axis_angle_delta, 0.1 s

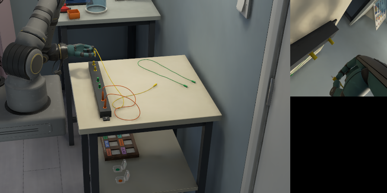R 326 309 104, 86 -51 0, 51 86 0, 0, tips 15 31 90, 16 45 91, 6 37 53. Base. Camera 131 -1402 965, 19 83 -52, 98 -21 3

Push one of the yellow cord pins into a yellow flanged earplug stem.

position: 0.0 -0.1 -0.9; rotation: 0.80 0.60 0.00 2.5; gripper: 0.1; thumb: 0.2 1.4 -0.7; index: 0.3 -1.2 -0.9; middle: 0.0 0.0 0.0
base: 0.0 0.0 0.0
